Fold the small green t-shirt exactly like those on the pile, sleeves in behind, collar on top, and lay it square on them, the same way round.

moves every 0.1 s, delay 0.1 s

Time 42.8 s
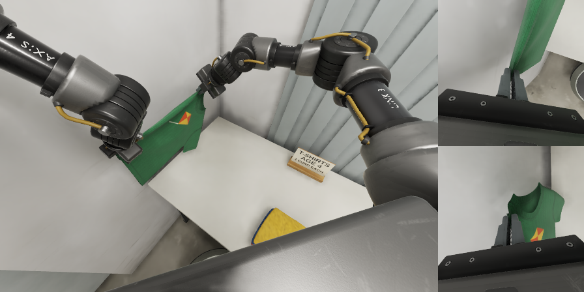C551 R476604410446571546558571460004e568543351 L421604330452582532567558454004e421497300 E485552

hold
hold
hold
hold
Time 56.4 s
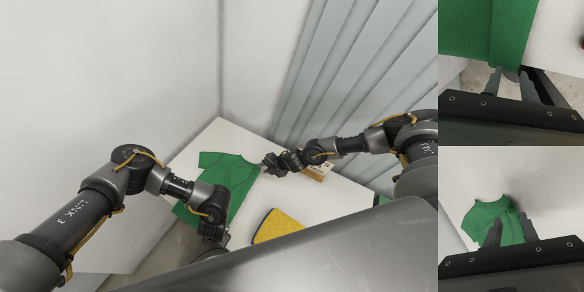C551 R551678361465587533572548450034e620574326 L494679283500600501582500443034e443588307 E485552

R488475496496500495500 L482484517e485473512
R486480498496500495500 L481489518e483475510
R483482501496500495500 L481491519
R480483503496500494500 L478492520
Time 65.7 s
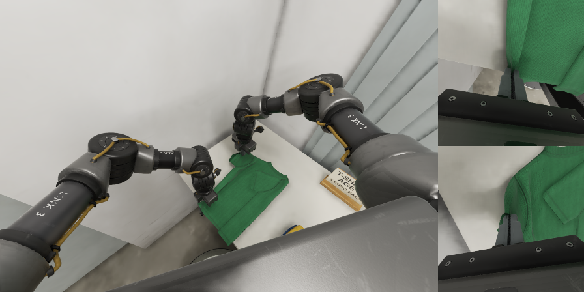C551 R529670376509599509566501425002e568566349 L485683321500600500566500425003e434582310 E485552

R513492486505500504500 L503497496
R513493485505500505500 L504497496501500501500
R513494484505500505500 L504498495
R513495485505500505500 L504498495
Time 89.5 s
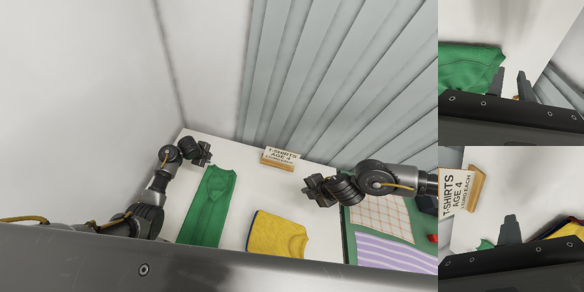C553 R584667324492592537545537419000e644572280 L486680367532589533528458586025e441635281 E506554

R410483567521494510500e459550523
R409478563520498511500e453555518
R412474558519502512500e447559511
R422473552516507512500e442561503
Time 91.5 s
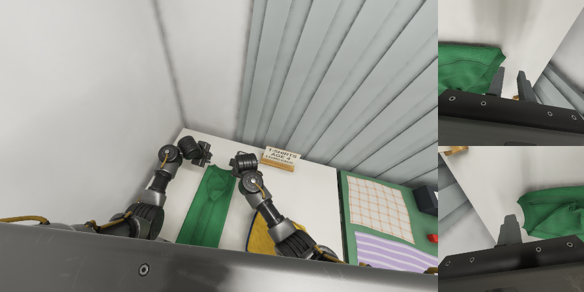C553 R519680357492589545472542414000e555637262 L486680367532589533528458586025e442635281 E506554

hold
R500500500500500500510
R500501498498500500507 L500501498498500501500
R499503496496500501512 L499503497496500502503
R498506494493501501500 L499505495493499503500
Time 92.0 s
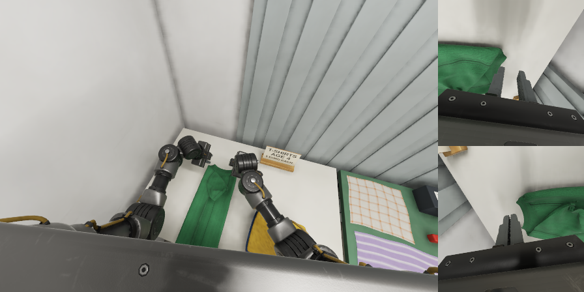C553 R519681356493590544472540413004e555637262 L486681367532590531529459587025e442635282 E506554

R497507493491501501500 L498507494492499504500
R498504496493500501500 L499505496494500503500
Re503499503
R499501499499500500508 L500500499499500501500
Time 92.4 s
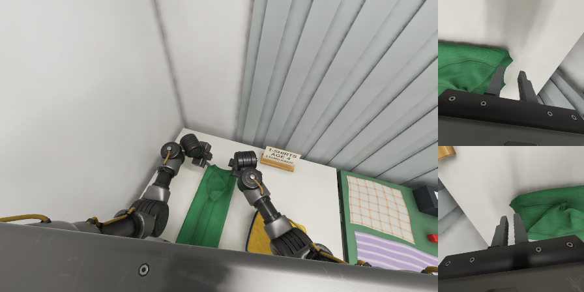C553 R518683354491593535471531410012e552636263 L486683365528593523529468590028e445633284 E506554

R499504497496500501500 L500504496496500502503
R498507495493500502500e494498504 L499507495494500504500
R498505496494500501500e500498505 L499505497495500503500
Re506499504 L499502499
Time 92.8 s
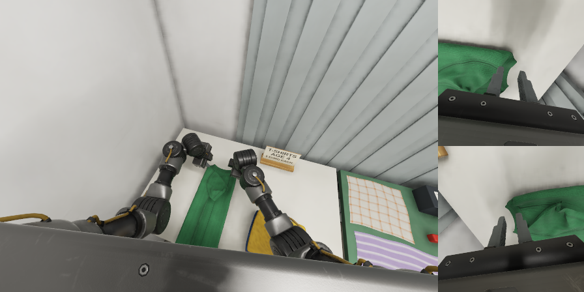C553 R517685353490595529471525408020e551636265 L486685364525595518530475592031e446632286 E506554

Re508500503
R501500499500500501508
R500504498496500501500e500498505 L500504498496499502500
R498508496492501501500e493496508 L499508496493499504500
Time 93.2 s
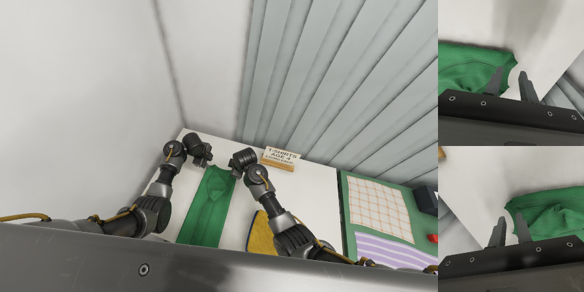C553 R517685353490596528470524407021e554636266 L485685363524596517530476592031e447632287 E506554

R498506497493501501500e495496507 L499507497494500503500
R499503498497500501500e500498505
Re506499505
R501500499500500500506 L500499499500500500503
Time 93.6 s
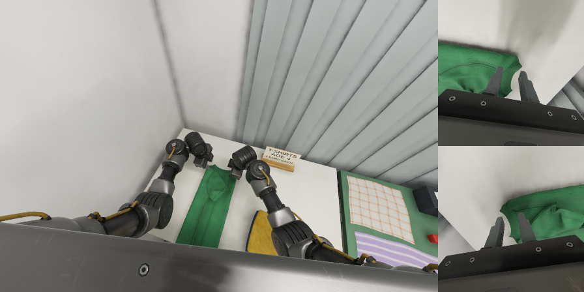C553 R517688351490597521470517406028e553634269 L485688362521597510531484594031e449630289 E506554

R500503499497500501500e501497508 L500502498498500501500
R499508497493500501500e495495510 L499508497494499503500
R498512497492500502500e492494511 L499513497492499504500
R498514496492500502500e493494510 L499514497493500504500
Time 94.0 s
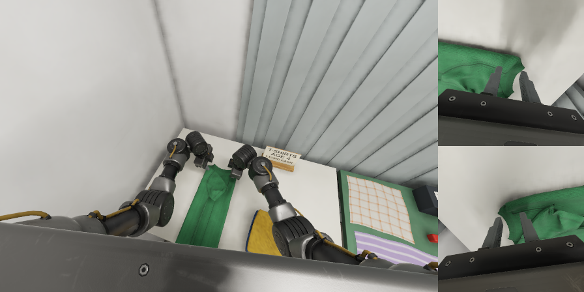C553 R517689351489598515470511405034e553633272 L485689362518598505530489595034e449630291 E506554

R499514496493500501500e497494511 L498514497494500504500
R499515496494500501500e498494512 L499515496495500503500
R499515497495500501500 L499515498496500502500
R500515500 L499515499
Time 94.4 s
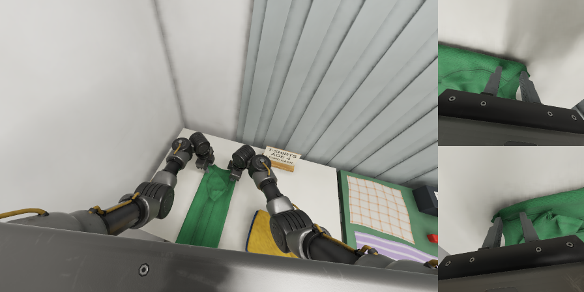C553 R516696349487599506469501405034e552631276 L485696360514599497531499595034e449627296 E506554

R500513500 L500512500
R500509500 L500510499500500500497
R500505499 L500506499500500500496
L499502500500500500490
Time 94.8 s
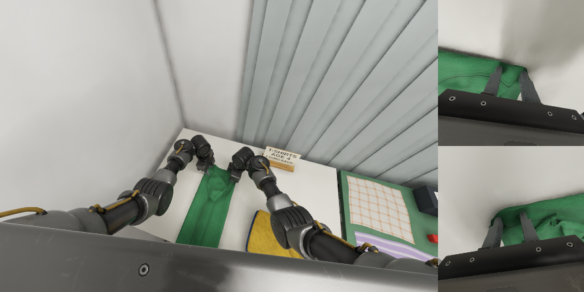C553 R516700349487599504469500405034e552630279 L485700360513599496531500595034e448625298 E506554

hold
L500502500500500500509
hold
hold
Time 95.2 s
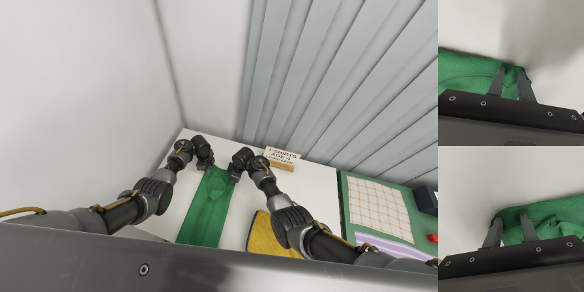C553 R516700349487599504469500405034e552630279 L484700360513599496531500595030e447625298 E506554

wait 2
R500502499500500500494 L500502499500500500494
R500502498500500500490 L499502498500500500490
R499503497500500500490 L499502497500500500490
R499503497500500500490 L499502496499500500497
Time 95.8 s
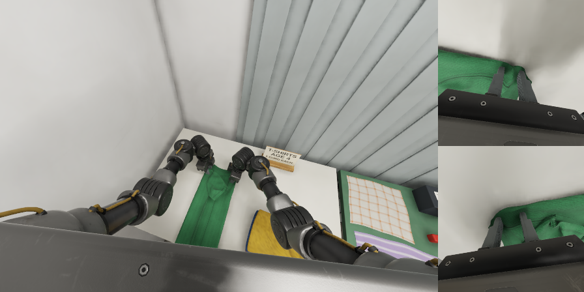C553 R516700349486599505469500405032e552630279 L484700360513599496531499595024e447625298 E506554

R500502498
R500502498500500500494 L499503497500500500495
R499502497 L499502497500500500500
R499502497500500500494 L499502496500500500493
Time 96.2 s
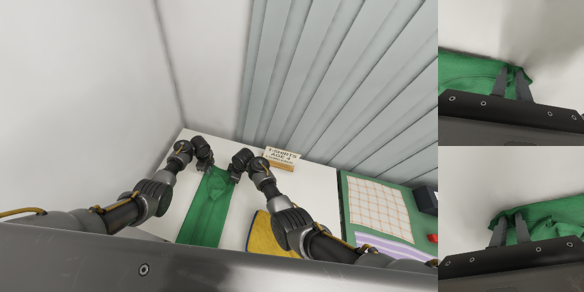C553 R516700348486599505469500405017e552630278 L484700359513599496531500595017e447626297 E506554

R499503497 L499502496
R500503497499500500494 L499502496499500500494
R500502496499500500494 L499502496499500500495
R499503496
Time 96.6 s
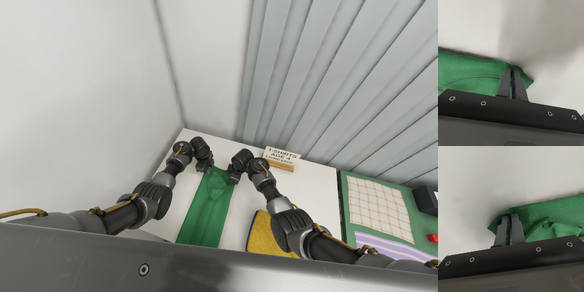C553 R515700348486599505470500405005e552631277 L484700358513599496531500595004e447627296 E506554

L499502497
R500502498
hold
hold
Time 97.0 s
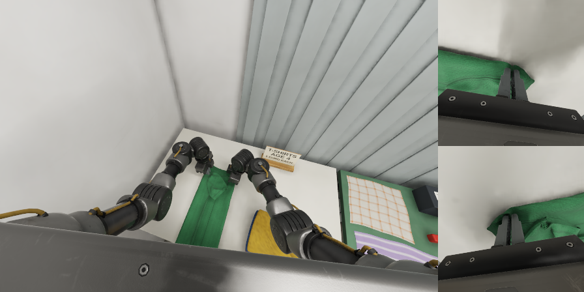C553 R515700347486599504470500405004e552631276 L483700357513599496531500595004e447627295 E506554

hold
L500502499
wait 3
Le493495509
Le488491517
Le487489520
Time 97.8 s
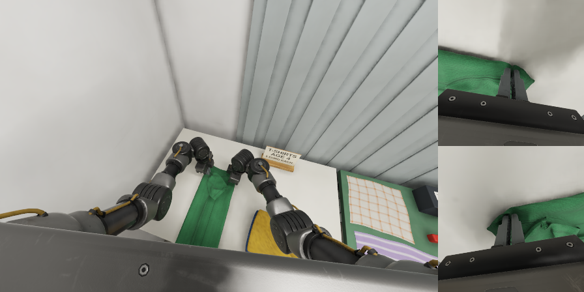C553 R515700347486599504470500405004e552631276 L484700357513599496531500595004e446627296 E506554

L500502500e489488519
Le490487519
Le490486519
Le491486518
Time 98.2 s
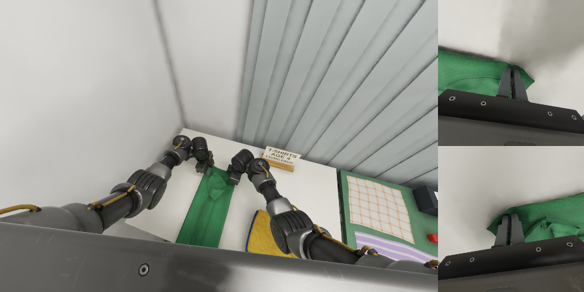C553 R515700347486599504470500405004e552631276 L484700358513599496531500595004e442622304 E506554

Le492485517
Le494485516
Le495485515
Le496485515
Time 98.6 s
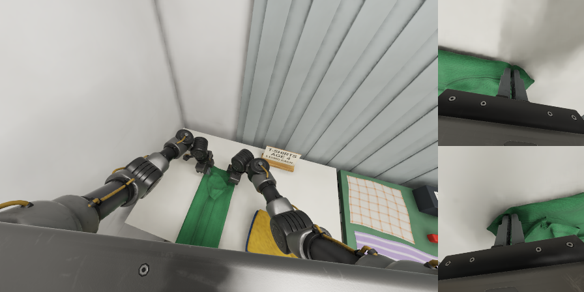C553 R515700347486599504470500405004e552631276 L484700357513599496531500595004e438616311 E506554

Le497486513
Le497486513
Le498486512
Le499486512
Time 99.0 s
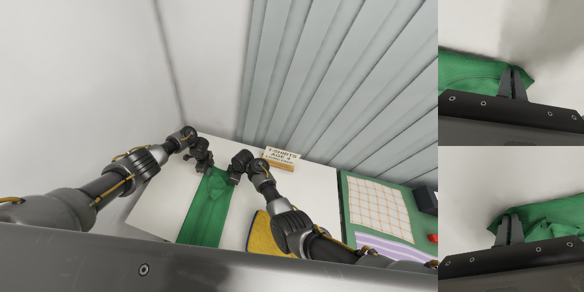C553 R515700347486599504470500405004e552631276 L484700357513599496531500595004e437611317 E506554

L500502500500500500500e499485512
Le500485511
Le501485511
Le502486510
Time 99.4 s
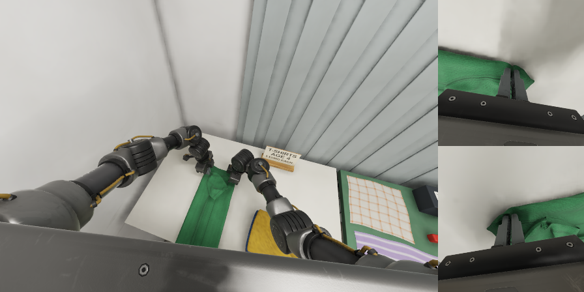C553 R515700347486599504470500405004e552631276 L484700358513599496531500595004e436605321 E506554

Le502486510
Le503485510
Le503487508
Re508497507 L499502499
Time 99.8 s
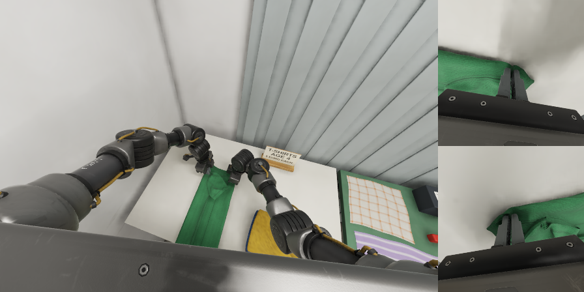C553 R515700347486599504470500405004e552631276 L484700358513599496531500595004e437598326 E506554

Re513494513
Re515493517
Re514491518
Re514490519
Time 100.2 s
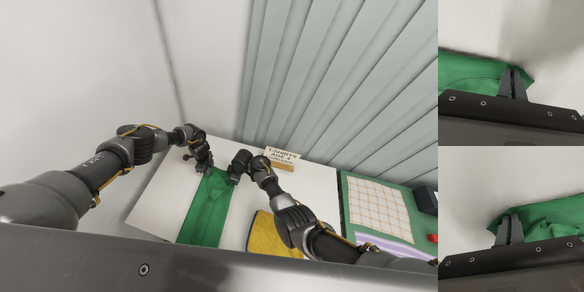C553 R515700347487599505470500405004e556629280 L484700357513599496531500595004e437597327 E506554

Re514488519
Re514487520
R500502500e513486521
Re512486521
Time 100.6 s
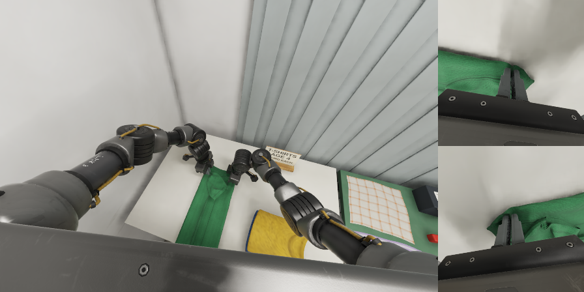C553 R515701347487599505469500405004e561625288 L483701358513599496531500595004e437597327 E506554

Re510485520
Re509484519
Re508483518
Re507483518
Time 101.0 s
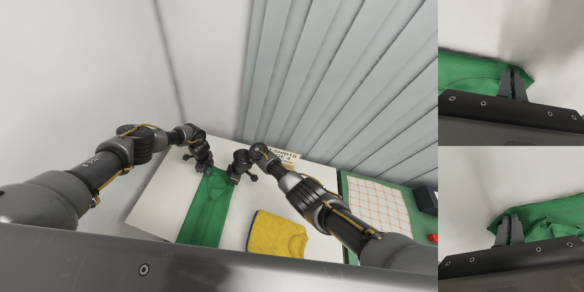C553 R515700347487599505470500405004e565619296 L483700357513599496531500595004e437597327 E506554

Re506483517
Re504483517
R500502499e503482517
Re502481516
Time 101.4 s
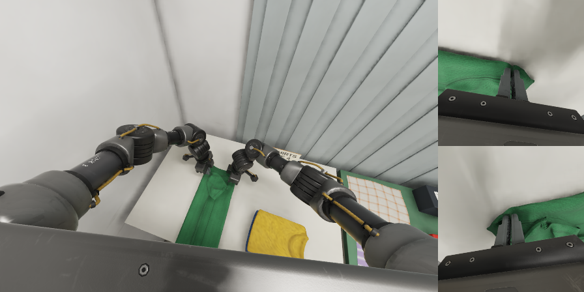C553 R515700347486599504469500405004e568612303 L483700357513599496531500595004e437597327 E506554

Re500481515
Re499482514
Re498482514
Re497481514
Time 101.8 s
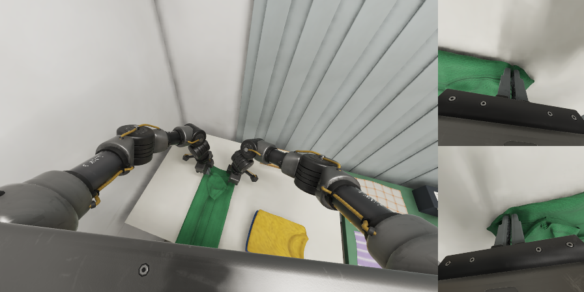C553 R515701347487599504469500405004e568605310 L483701357513599496531500595004e437597327 E506554

Re495480514
R500500499e496483511 L500500499
R500496498e500489507 L500496498
R499491497e505492504 L499491497
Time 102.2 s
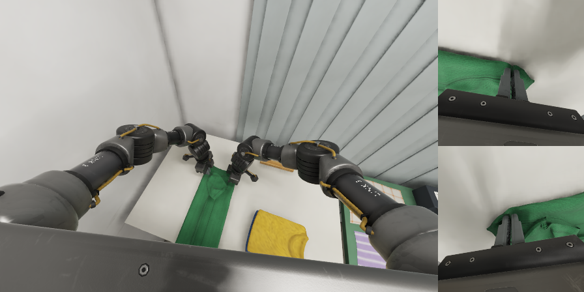C553 R515700347487599504469500405004e567597315 L483700357513599496531500595004e437597327 E506554

R499485495 L499484495
R498481494501500500500 L498481493
R498480492 L497480491501500500500
R498481491502500499500 L497481490502500499500
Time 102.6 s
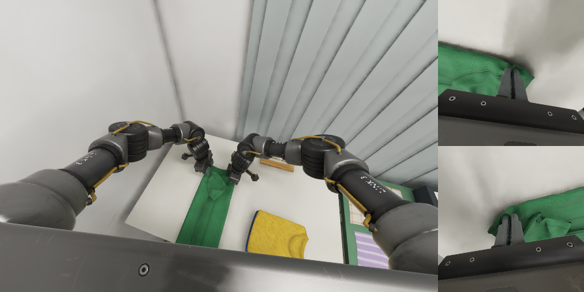C553 R515695345486599505469500405004e570594316 L483695355513599496531500595004e431594328 E506554

R496482490502500499500 L497482489502500499500
R496483488502500499500 L496484488502500499500
R496484487502500499500 L496484487502500499500
R496484486503500499500 L496484486502500499500
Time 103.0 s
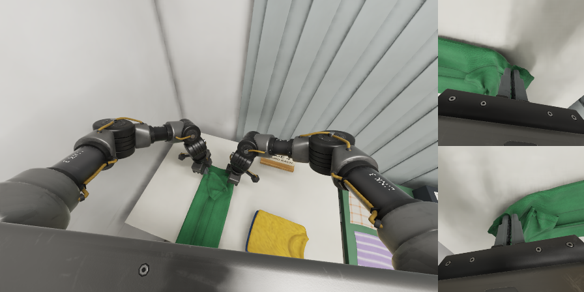C553 R514687340488599508469503405004e574591318 L482687351514599499530496595004e422592328 E506554

R495484485503500499500 L496484485502500499500
R495485485503500499500 L495485485503500499500
R495486486503500499500 L495486486503500499500
R496487486503500498500e496491505 L496486486504500499500
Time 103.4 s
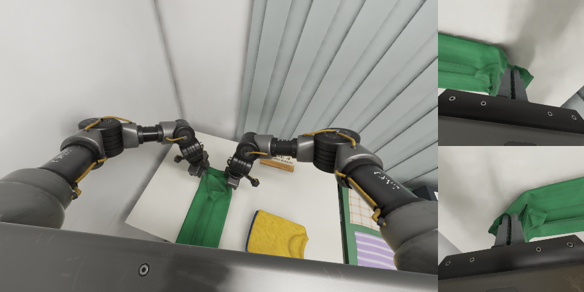C553 R512681335489599512469508405004e576589318 L480681345516599503530492595004e414590328 E506554

R495487485504500498500e492488507 L496486486505500498500
R495487485505500498500 L496487485505501498500e484495498
R495487485506500498500 L495488485505500498500
R495487485506500498500e487494504 L495487485506500498500
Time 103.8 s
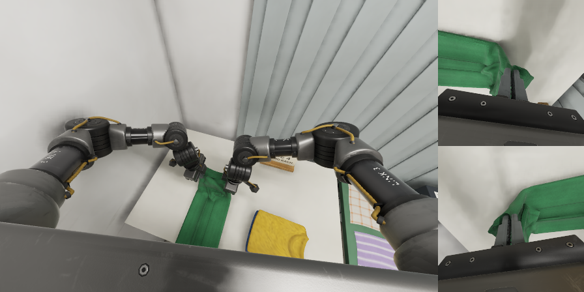C553 R510675329491598518469514406004e573585320 L478675339518598510530485594004e408589326 E506554

R501502503499500500500e502500500 L500500500500500500500
R502508510
hold
hold
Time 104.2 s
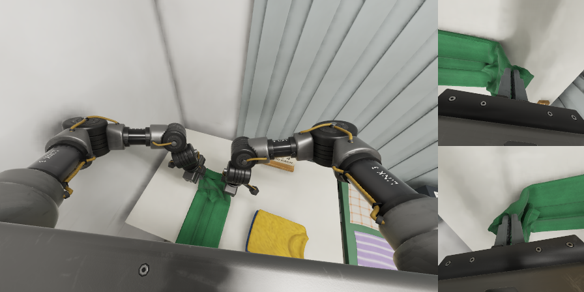C553 R510674328492598520469516406004e573585321 L478674338518598511531484594004e407588327 E506554

hold
hold
hold
hold
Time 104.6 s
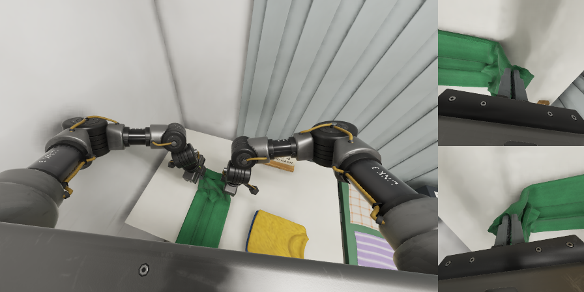C553 R510674328491598519470516406004e573585321 L478674338518598510531484594004e407588326 E506554

hold
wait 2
R500500501 L500500501 B499500500
R500500502 L500500502 B498500500
R500500503 L500500504 B497500500
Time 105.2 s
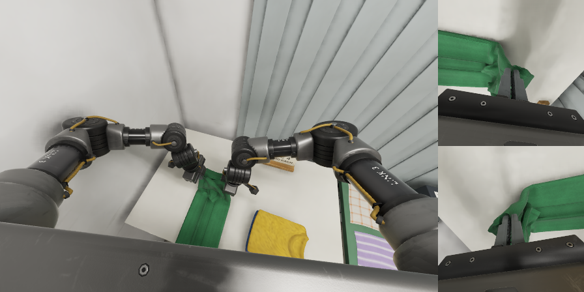C553 R510674328492598519470516406004e573585320 L478674338518598510531484594004e407588326 E506554

R500499504 L500500505 B495500500
R501499506 L501500506 B494500500
R501499507 L501499506 B493500500
R501500508 L501499508 B492500500
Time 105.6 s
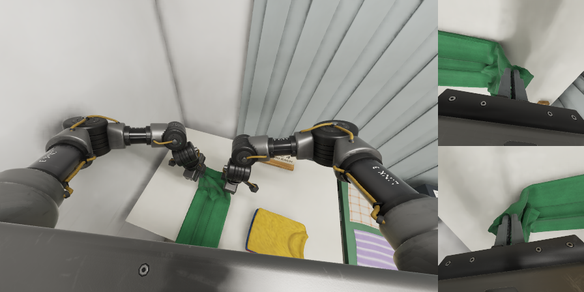C553 R510674330492598519470516406004e573585321 L478674341518598510531484594004e408588327 E506554

R501500509 L501500509 B490500500
R501500510 L502500510 B489500500
R501500511 L501499511 B489500500
R501500512 L501499512 B488500500
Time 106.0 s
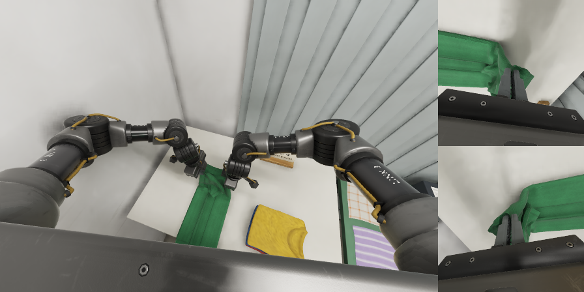C553 R510674334492598519470516406004e573584321 L479674345518598510531484594004e409587328 E506554

R501500514 L502500513 B487500500
R501499514 L502500514 B485500500
R502499514 L501500514 B485500500
R502499514 L501500515 B484500500
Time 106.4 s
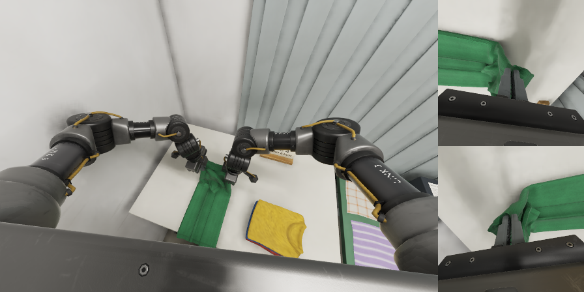C553 R510674340491598519470516406004e573583322 L479674350518598510531485594004e411586329 E506554

R502500515 L502499516 B484500500
R502500517 L502499517 B483500500
R502500518 L502500517 B483500500
R502500517 L502500517 B483500500
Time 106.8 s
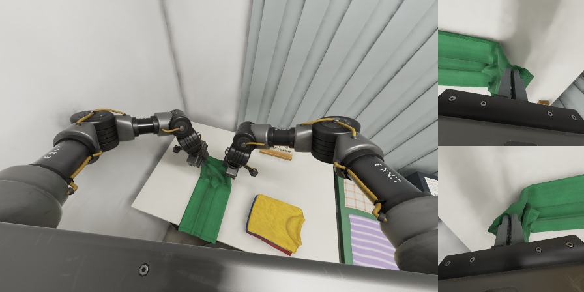C553 R511674346491598519470516406004e573582323 L480674357518598510531484594004e413585330 E506554

R502499517 L502500517 B482500500
R501499517 L502499517 B482500500
R501499518e493494503 L502499517 B482500500
R502500517 L501499517 B483500500
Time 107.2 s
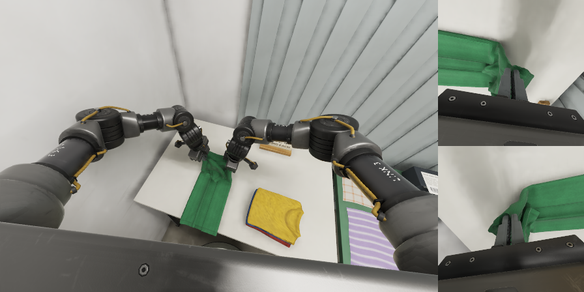C553 R512674354491598519470516406004e571581323 L481674364518598510531484594004e417584332 E506554

R503500517 L502500517 B483500500
R502500517 L502500517 B483500500
R501499516 L502500516 B483500500
R502500516 L502500516 B484500500
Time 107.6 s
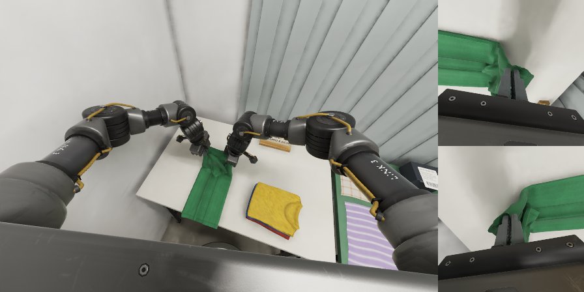C553 R513674361491598519470516406004e568579324 L481674371518598510531484594004e421583333 E506554

R502499515 L501500515 B485500500
R502500515 L501500515 B485500501
R501500514 L501500514 B485500501
R501500513 L501499513 B486500500
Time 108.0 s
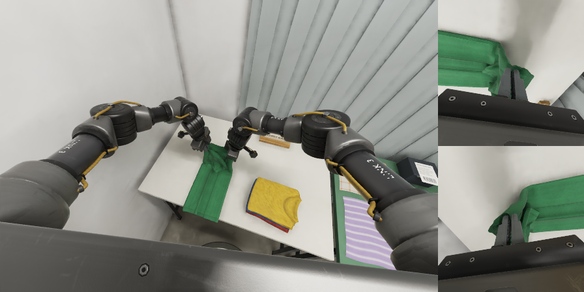C553 R513674367491598519470516406004e565579324 L482675377518598510531484594004e426582334 E506554

R501499512 L502499512 B488500500
R501500511 L501500511 B489500500
R501500510 L502500511 B490500500
R501500510 L501500510 B490500500
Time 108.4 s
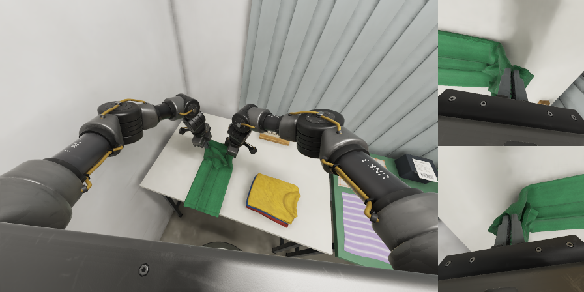C553 R513674372491598519470516406004e561578324 L482674382518598510531484594004e431581335 E506554

R501500508 L501500508 B492500500
R501500506 L501500506 B493500500
R501500505 L500499505 B494500500
R500500505 L500500505 B495500500
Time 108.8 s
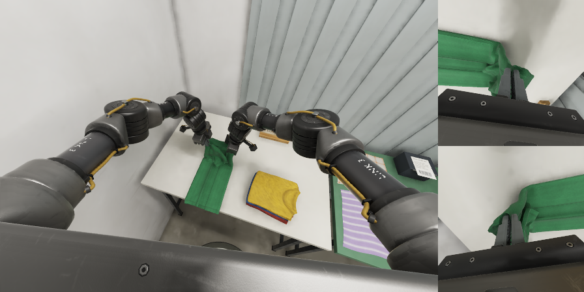C553 R514674375491598519470516406004e559578324 L483674386518598510531484594004e436581335 E506554

R500500504 L500500503
R500500502 L500500502 B498500500
hold
hold
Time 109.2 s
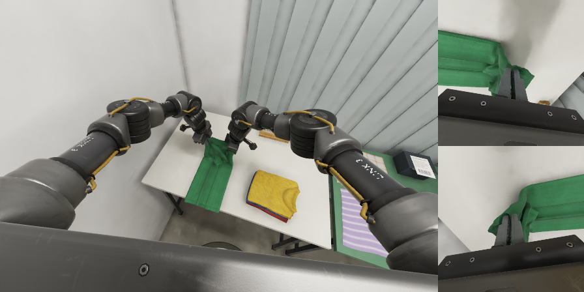C553 R514674376492598519470516406004e557578323 L482674387518598510531484594004e437580334 E506554

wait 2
L500500500
hold
R500499500501500500500 L500500500501500500500
R500499499503500499500 L500499500503500499500
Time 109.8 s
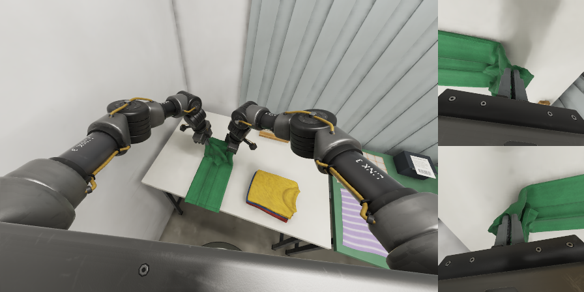C553 R514674376492598519470516406004e557578323 L482674387518598510531484594004e438581334 E506554

R500498500506500498500 L500499500506500498500
R500498500508500497500 L500498500508500497500
R501498500509500497500 L499498499509500497500
R500498499509500497500 L499497499509500497500
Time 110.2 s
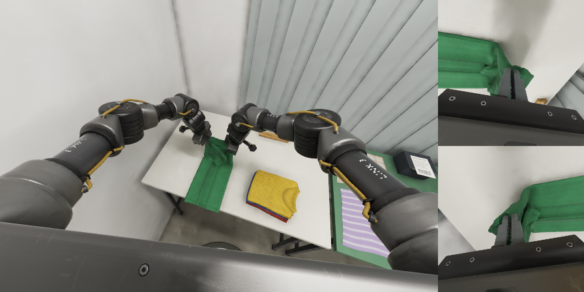C553 R514674376494596526470523407004e560578323 L482674387520596518530477592004e430582334 E506554

R501497499509500497500 L500497500509500497500
R500497499509500497500 L501497500509500496500
R500497500510500497500 L500498500510500496500
R500498499509500497500 L499497500510500497500
